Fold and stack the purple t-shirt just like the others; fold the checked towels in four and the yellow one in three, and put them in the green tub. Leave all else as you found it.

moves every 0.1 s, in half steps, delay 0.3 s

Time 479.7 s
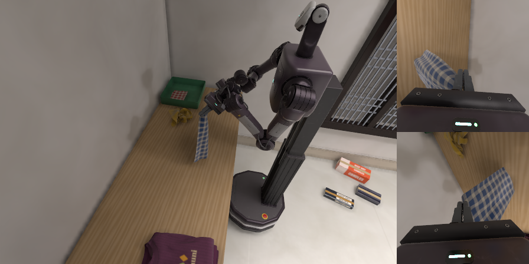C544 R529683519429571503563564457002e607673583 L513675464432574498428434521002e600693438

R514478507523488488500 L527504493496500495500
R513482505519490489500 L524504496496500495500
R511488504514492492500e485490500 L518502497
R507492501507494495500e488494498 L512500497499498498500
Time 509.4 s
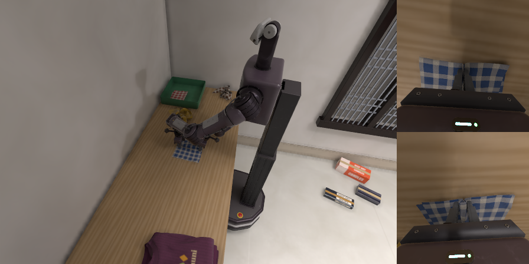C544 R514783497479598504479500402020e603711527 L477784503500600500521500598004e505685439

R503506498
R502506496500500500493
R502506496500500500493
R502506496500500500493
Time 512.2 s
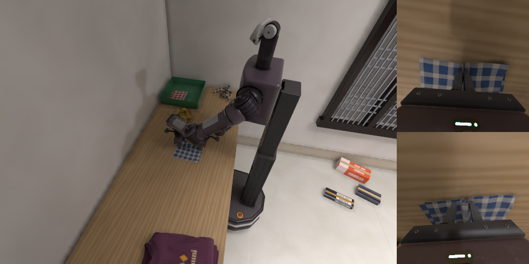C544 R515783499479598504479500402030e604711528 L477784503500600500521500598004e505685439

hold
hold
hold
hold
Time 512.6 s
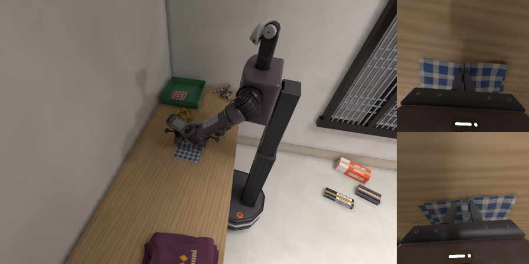C544 R515783498480598505479500402029e603711528 L477784503500600500521500598004e505685439

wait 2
R501502502
R500504500
R500506500
R500506500500500500494
hold
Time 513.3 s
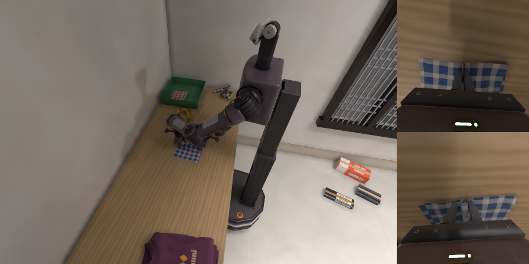C544 R515783498480598504479500402028e603711528 L477784503500600500521500598004e505685439

R501506497500500500490
hold
R502506499500500500492
R501506497
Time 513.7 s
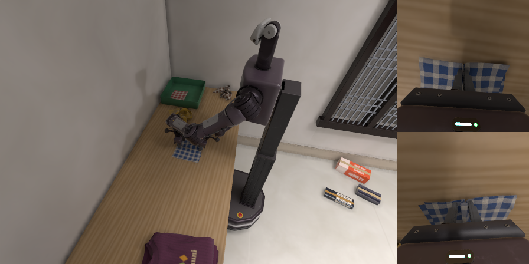C544 R514783498479598504479500402019e603711527 L477784503500600500521500598004e505685439

R501506497500500500493
R502506496
R503506498500498500493
R502506496500498500493
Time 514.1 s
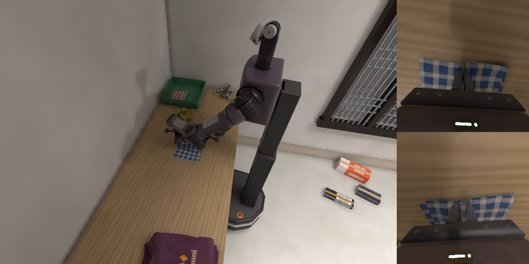C544 R514783497479598504479500402014e603711527 L477784503500600500521500598004e505685439

R502506496500500500493
hold
hold
R503508501
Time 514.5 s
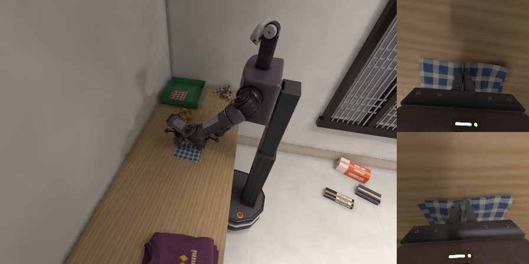C544 R514783497479598504479500402013e602711527 L477784503500600500521500598004e505685439

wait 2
R503506501500500500510
R504506502500500500508
R505506504500500500517
R504506507
R504504507500500500519
R505504508
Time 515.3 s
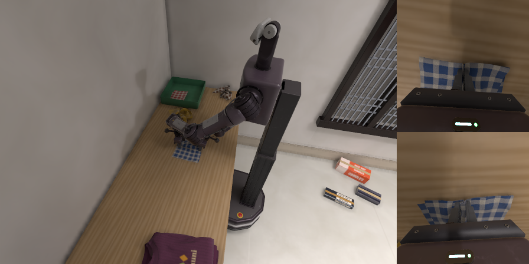C544 R514783497479598504479500402020e603711527 L477784503500600500521500598004e505685439

R504506507500500500510
R504506507
R505504508502500499508
R505506508
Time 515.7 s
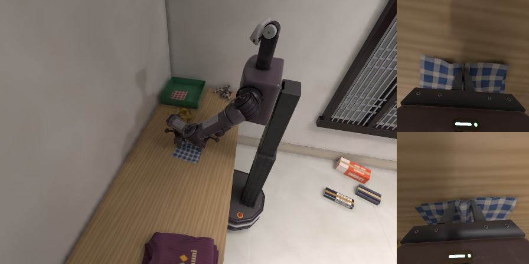C544 R514783497479598504479499402047e603711527 L477784503500600500521500598004e505685439

R504506507500500500509
R505504508
R504504510500500500509
hold
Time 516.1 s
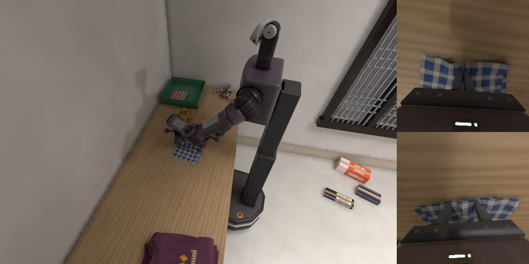C544 R514783498479598504479500402063e603711528 L477784503500600500521500598004e505685439

R503506505
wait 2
R502496503
R500486500
R497484492
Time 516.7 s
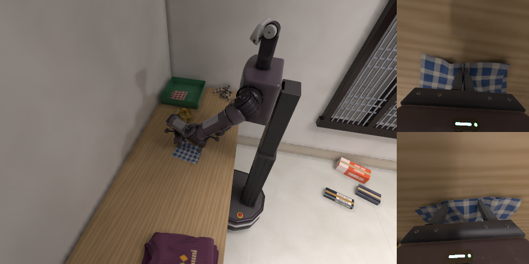C544 R515783499479598504479500402072e604711528 L477784503500600500521500598004e505685439

R497490488
R496496486
R498500485
R499506491
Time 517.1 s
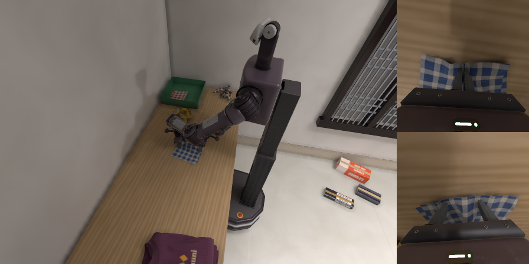C544 R514781498479598504479500402072e602711529 L477784503500600500521500598004e505685439

R502510499
hold
R503502501
hold
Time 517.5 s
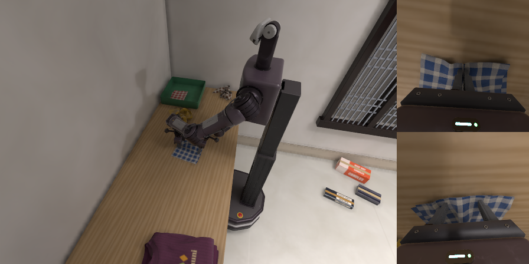C544 R513782496479598504479500402072e601711527 L477784503500600500521500598004e505685439

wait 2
R501502502
R501504502
R500506500
R500506500500500500492
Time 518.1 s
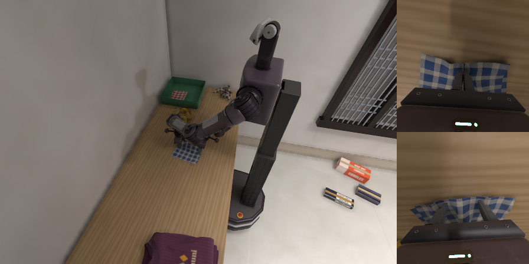C544 R513783496479598504479500402072e602711527 L477784503500600500521500598004e505685439

R501506502
Re498502504
hold
R501506502500500500492
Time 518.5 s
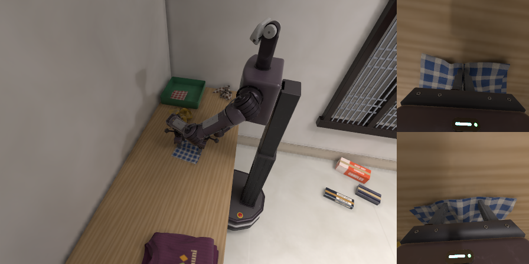C544 R513783496479598504479500402070e601711526 L477784503500600500521500598004e505685439

hold
hold
R503506501
R503506501500500500491
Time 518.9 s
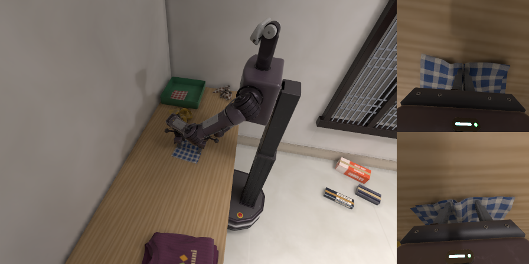C544 R513783496479598504479500402057e601711527 L477784503500600500521500598004e505685439

hold
R504506502
hold
R504504502499500498492
R504506502
R504506502500500500500
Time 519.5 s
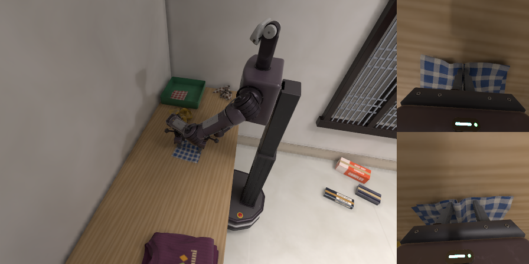C544 R513783496479598504479500402049e601711527 L477784503500600500521500598004e505685439

hold
R504506502500500500492
hold
R504506502500500500497
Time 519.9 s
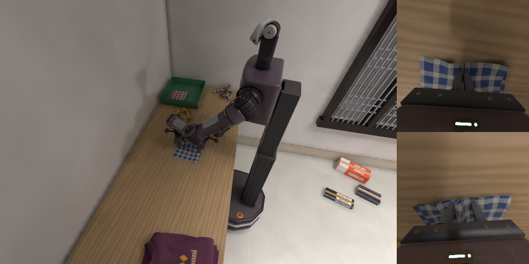C544 R513783496479598504479500402041e601711527 L477784503500600500521500598004e505685439

hold
R503508501500500500493
hold
R506506501
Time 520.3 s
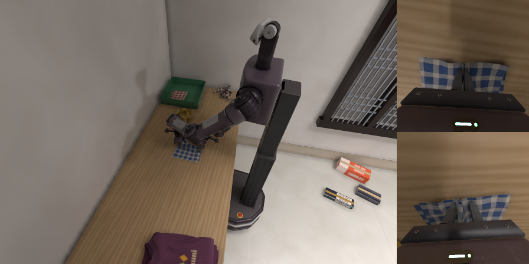C544 R513783496479598504479500402031e601711527 L477784503500600500521500598004e505685439

hold
R504506502499500498492
hold
hold
R506508501
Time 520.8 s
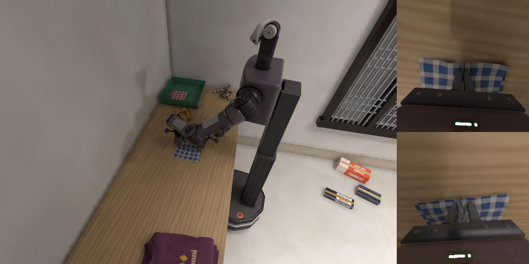C544 R513783496479598504479500402019e601711527 L477784503500600500521500598004e505685439

R506508501500500500491
R506506501
hold
hold
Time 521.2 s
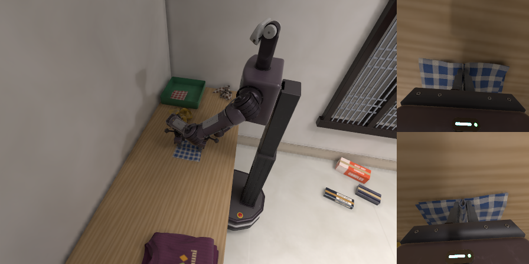C544 R513783496479598504479499402008e602711527 L477784503500600500521500598004e505685439

R504508502
hold
hold
R504506502
hold
hold
hold
hold
hold
R504508502
hold
R506506501
hold
hold
R504508502
hold
R504506502
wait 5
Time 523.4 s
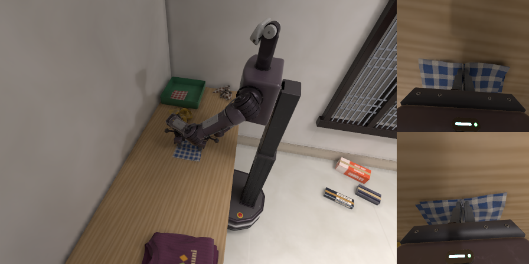C544 R513783496479598504479499402008e602711527 L477784503500600500521500598004e505685439

hold
hold
hold
hold
hold
hold
R504508502
hold
R504506502
hold
hold
hold
hold
hold
hold
hold
R504508502
hold
R504506502
hold
hold
hold
hold
R504508502
hold
hold
R504506502
hold
hold
hold
R504508502
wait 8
R501502502
R498496501
R498496501502500499495
R498496501
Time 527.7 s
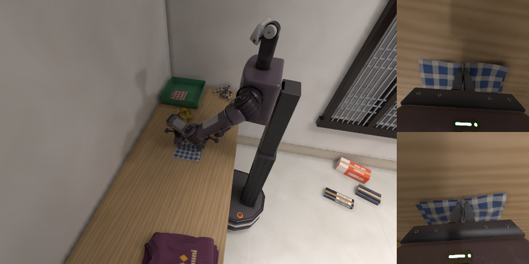C544 R513783496479598504479499402007e601711527 L477784503500600500521500598004e505685439

hold
hold
hold
hold
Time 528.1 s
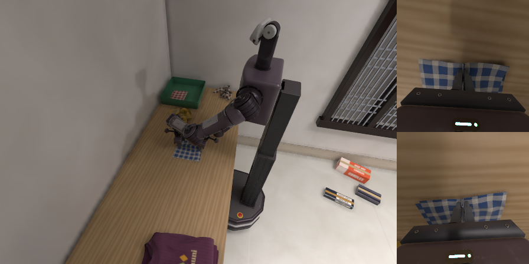C544 R513783496480598504479500402006e600711527 L477784503500600500521500598004e505685439

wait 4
R503498501498498501500 L502494499500498500500
R503496501498496501500 L500484500500496500500
R501488502 L500478500
R501478502 L501474502
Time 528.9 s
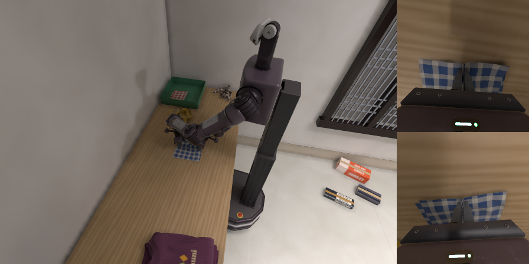C544 R513782496480598504480500402004e601711527 L477783503500600500520500598004e504685439

R503470501 L500468500
R501466502 L500464500
R500464500 L501464502
R500464500 L501464502
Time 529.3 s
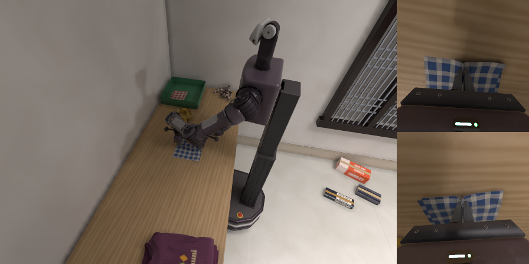C544 R513778496479598503481499402004e600711530 L477778503500600500519500598004e503684437

R501464502 L500464500
R499466503 L500466500
R498470501 L501470502
R500474500 L501474502e489484505
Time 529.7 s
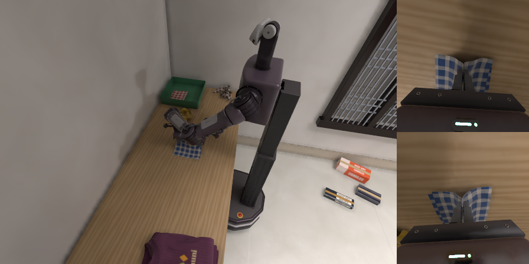C544 R512770496479598503481499402004e597712534 L476770503500600500519500598004e502682436

R501482502 L501480502e487482506
R501490502 L503488501e492486505
R503494501 L503494501
hold
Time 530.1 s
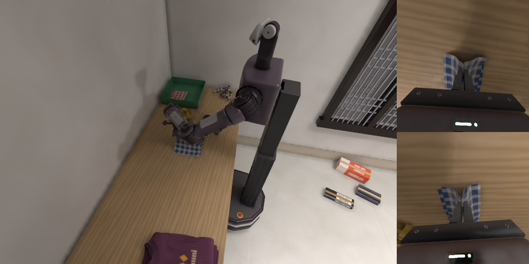C544 R512765496479598503481499402004e592712539 L476764503500600500519500598004e500679435

hold
R502498499
hold
Re497502514
Re499502524
Re503500524
